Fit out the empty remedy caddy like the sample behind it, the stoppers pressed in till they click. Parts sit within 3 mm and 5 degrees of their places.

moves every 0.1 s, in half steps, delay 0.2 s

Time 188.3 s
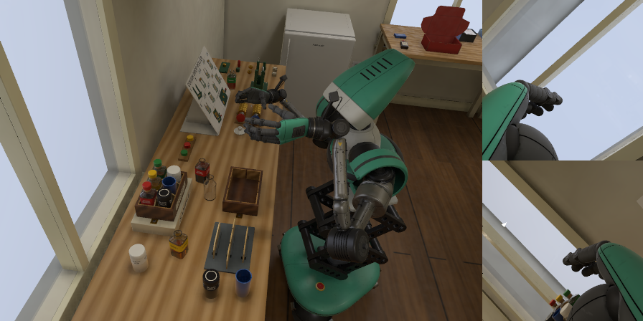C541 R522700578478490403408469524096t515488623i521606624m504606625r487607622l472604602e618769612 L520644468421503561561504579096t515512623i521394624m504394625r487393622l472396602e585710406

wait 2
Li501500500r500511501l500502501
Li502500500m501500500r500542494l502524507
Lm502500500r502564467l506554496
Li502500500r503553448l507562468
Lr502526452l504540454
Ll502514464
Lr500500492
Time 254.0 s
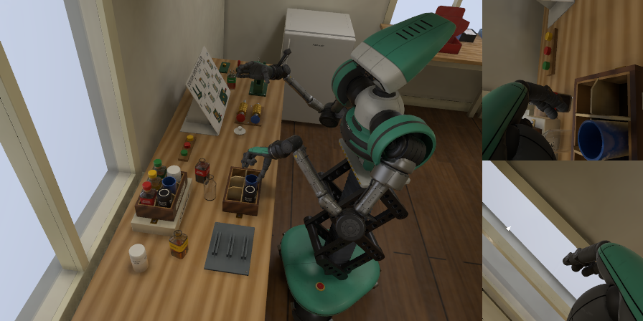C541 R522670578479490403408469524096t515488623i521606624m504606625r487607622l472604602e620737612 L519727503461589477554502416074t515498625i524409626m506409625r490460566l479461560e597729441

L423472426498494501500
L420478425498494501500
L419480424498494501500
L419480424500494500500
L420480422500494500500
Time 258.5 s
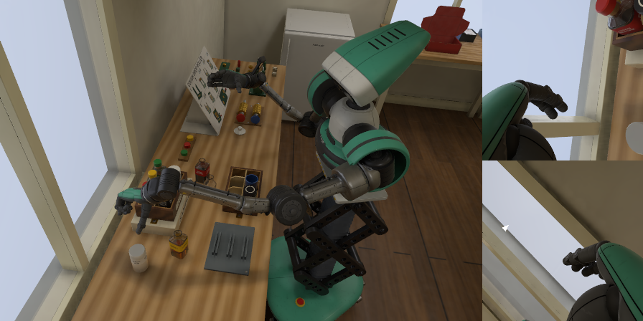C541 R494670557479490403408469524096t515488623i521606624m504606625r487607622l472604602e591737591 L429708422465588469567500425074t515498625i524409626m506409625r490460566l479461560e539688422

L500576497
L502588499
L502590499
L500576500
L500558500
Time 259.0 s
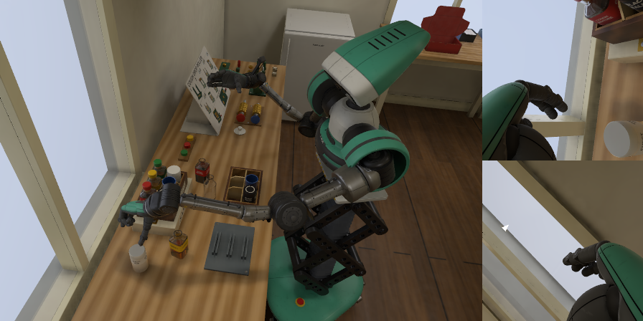C541 R493670557479490403408469524096t515488623i521606624m504606625r487607622l472604602e591737591 L429726422465589469567500425074t515498625i524409626m506409625r490460566l479461560e542696422

L501540502
L501522502
hold
hold
hold
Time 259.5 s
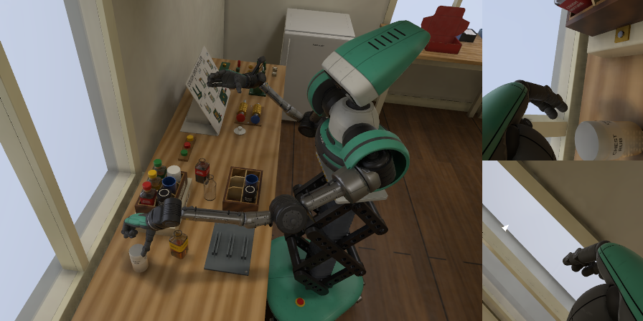C541 R493670557479490403408469524096t515488623i521606624m504606625r487607622l472604602e591737591 L429736422465588469567500425074t515498625i524409626m506409625r490460566l479461560e543699423

L500508500t500495500i500503499m500505500
L500518500
L502528499i500503500
L500532497
L500534497t500493500i500504500m500504500r500499498l500500498
L502528499t500499500i500501500m500501500r500499500l501500500
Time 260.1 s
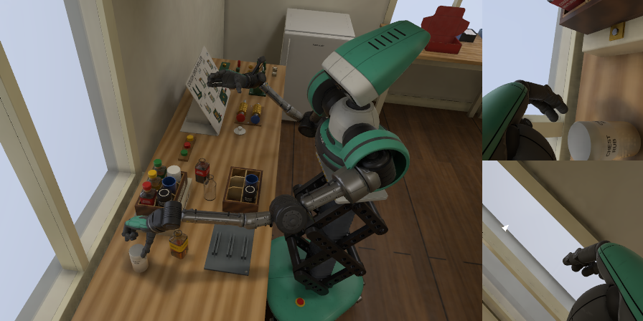C541 R493670557479490403408469524096t515488623i521606624m504606625r487607622l472604602e591737591 L429742422465588469567500425065t515493625i524412626m506414625r490460566l479461560e543700424

L503522500t500495500i500503500m500502500r500500499l500500499
L500514500t500503500i500499500m500498500r500500501l500500501
L500506500
Li500499500
hold
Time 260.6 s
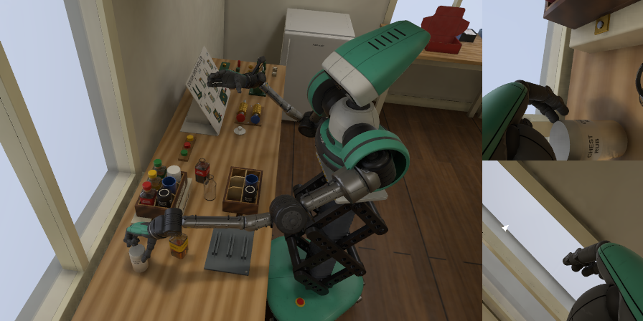C541 R493670557479490403408469524096t515488623i521606624m504606625r487607622l472604602e591737591 L429746421465588469567500425062t515491625i524414625m506415625r490460566l478461559e543701425

hold
Lt500498500i500503500m500503500
Lt500495500i500505500m500505500
hold
Lt500496500i500505500m500505500
Lt500496500i500505500m500505500
Lt500496500i500505500m500505500
Lt500496500i500505500m500505500
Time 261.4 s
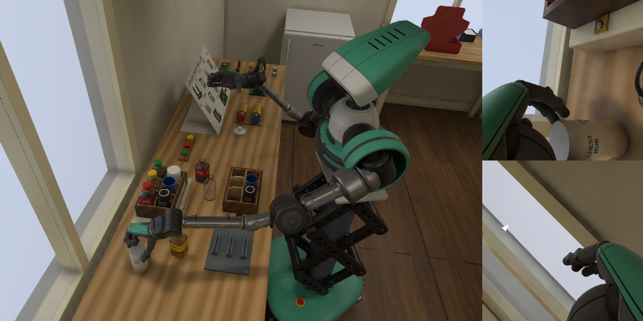C541 R493670557479490403408469524096t515488623i521606624m504606625r487607622l472604602e591737591 L429746421465588469567500425052t515487625i524420625m506421625r490459566l478461560e543701425

Lt500496500i500505500m500505500
Lt500501500i500505500m500505500
Lt500499500i500501500m500501500
L500500500t500493499i500502499m500502499r500500499l501500499
Lt500485498i499504499m500503499r500500497l501500497
L500496500t501483497i499506499m500505498
L500478500t501485498m500506498r500500497
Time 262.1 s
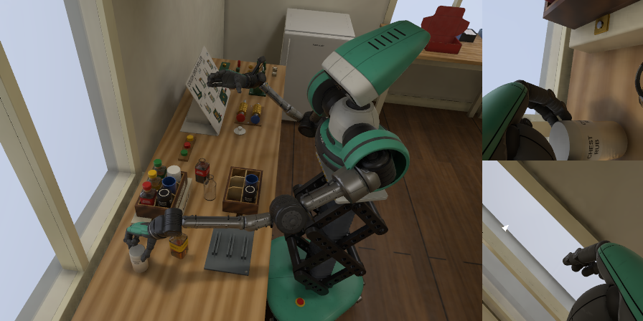C541 R493670557479490403408469524096t515488623i521606624m504606625r487607622l472604602e591737591 L429746421465588469567500425044t515485624i524425625m506426625r490459565l479461559e543701425

L500454500t501485498i499509499m500508498r500500497l501500498
L500426500l501500498
L501408502r500500497l500500498
L501398502r500500497l500500498
L501398502
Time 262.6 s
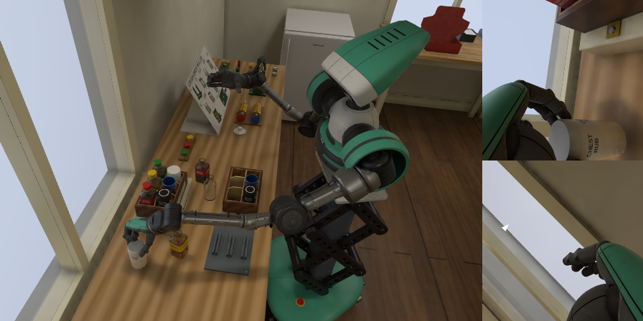C541 R493670557479490403408469524096t515488623i521606624m504606625r487607622l472604602e591737591 L429733421465588469567500425043t515484624i524426626m506426625r490460561l479461555e543698423

L501400502i499508499r500499497l500499498
L506402505500504500500
L519404518500510500500
L534410532500516500500r499499499l500499499
L552426548500526500500
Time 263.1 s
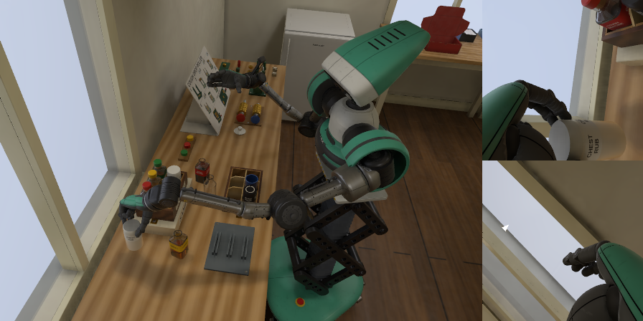C541 R493670557479490403408469524096t515488623i521606624m504606625r487607622l472604602e591737591 L431708423464588470564500423043t515484624i524426626m506426625r491459557l479460552e540690421

L566444563500534500500
L575466571502538499500r500499499l500499499
L578482576502540499500
L580496578500542497500
L581502579500542497500
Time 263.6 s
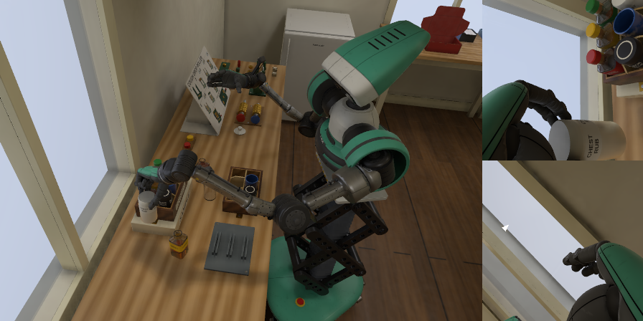C541 R493670557479490403408469523096t515488623i521606624m504606625r487607622l472604602e591737591 L447696439457588481540500409043t515484624i524426626m506426625r490458556l478458551e544696418

L581506579502542499500
L581506579502542499500
L580506578502542499500
L580506578502542499500
L581508579500542497500
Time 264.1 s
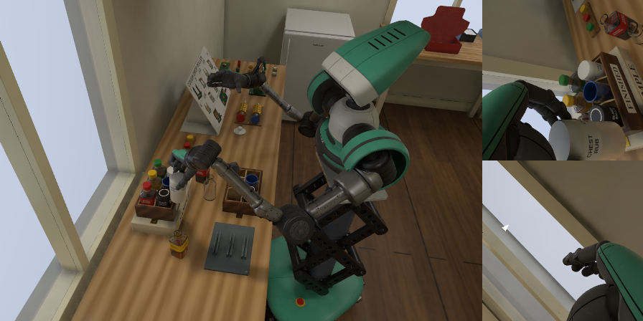C541 R493670557479490403408469523096t515488623i521606624m504606625r487607622l472604602e591737591 L465696457453588496509500400043t515484624i524426626m506426625r490458556l478458551e548706418

L579508580500542497500
L579506580502542499500e504516512
L578506579502542499500e504506499
L580506578502542499500e501504502
L578504579502542499500e498498504
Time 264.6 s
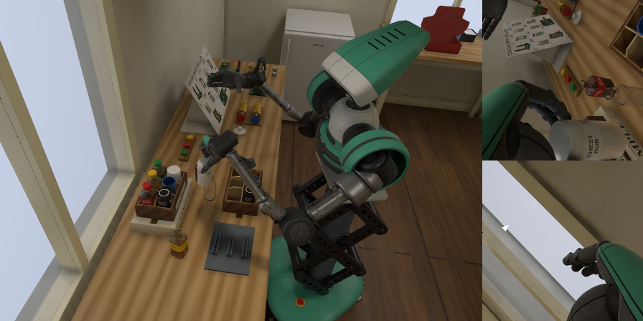C541 R493670557479490403408469523096t515488623i521606624m504606625r487607622l472604602e591737591 L485698478454588513473500404043t515484624i524426626m506426625r490458556l478458551e550710421

L579506580502542499500e495496509
L578504579502542499500e492498519
L579508580500542497500
L577510580502542499500
L573518575500540500500e491498525
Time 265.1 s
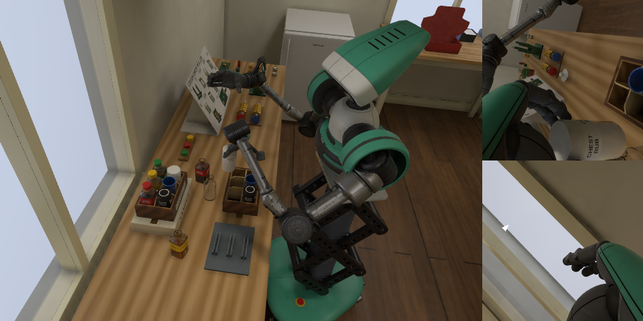C541 R493670557479490403408469524096t515488623i521606624m504606625r487607622l472604602e591737591 L507700500463588529438500422043t515484624i524426626m506426625r490458556l478458551e549711424

L568530569500538500500e493500518
L559544558502530499500
L548558546502524499500
L530560530502516499500
L515556516500510500500
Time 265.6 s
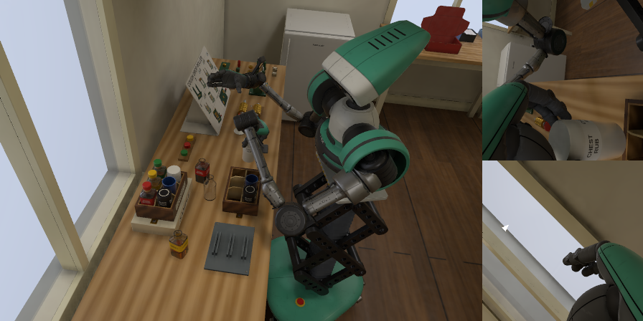C541 R493670557479490403408469523096t515488623i521606624m504606625r487607622l472604602e591737591 L522707516473588538419500442043t515484624i524426626m506426625r490458556l478458551e548714430

L506544505
L503530500
L502514499
L500504500
hold
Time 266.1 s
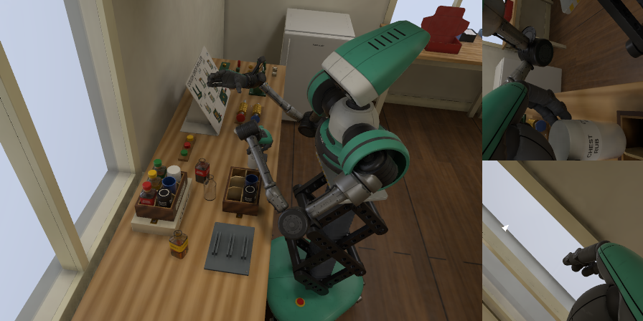C541 R493670557479490403408469524096t515488623i521606624m504606625r487607622l472604602e591737591 L525719519475588540415500447043t515484624i524426626m506426625r490458556l478458551e552718430

hold
L500512497498500497500
L501524494495500496500
L501534494495500496500
L500534497
